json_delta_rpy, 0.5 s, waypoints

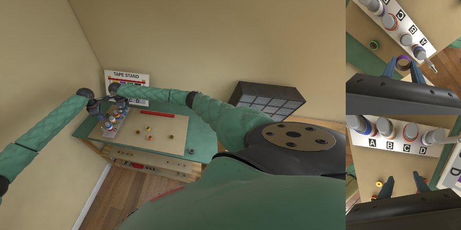R 827 -22 953, 1 0 -100, 95 -31 1, 52. L 854 148 955, 0 0 -100, -99 14 0, 37. Base. Camera 135 -37 1617, 56 -32 -77, -50 -87 1

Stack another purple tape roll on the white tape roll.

{"right": {"position": {"x": -114.1, "y": -39.5, "z": -30.8}, "rotation": {"roll": 0.1, "pitch": 0.3, "yaw": -25.6}}, "left": {"position": {"x": -3.7, "y": -52.2, "z": 25.1}, "rotation": {"roll": 0.1, "pitch": 0.1, "yaw": 12.2}, "grip": 0.26}}
